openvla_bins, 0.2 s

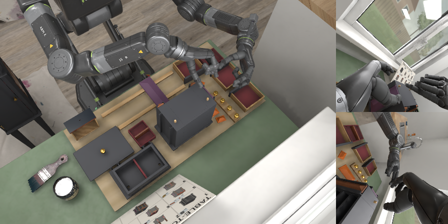R 129 -110 975, 41 82 40, 80 -54 26, 33, tips 15 15 127, 16 80 128, 5 47 96, -10 40 66, -22 39 60. L 207 -129 1020, -80 55 -25, -60 -73 33, 66, tips 15 -6 124, 24 -87 125, 6 -87 125, -10 -40 66, -22 -39 60. Base. Camera 1887, 1 -43 -90

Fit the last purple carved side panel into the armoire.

128 128 128 128 128 128 249 129 120 127 130 136 127 129 154 136 128 128 128 128 128 128 128 128 128 128 128 128 175 128 128 128 128 128 128 128 128 128 128 128 128 128 128 128 128 128 128
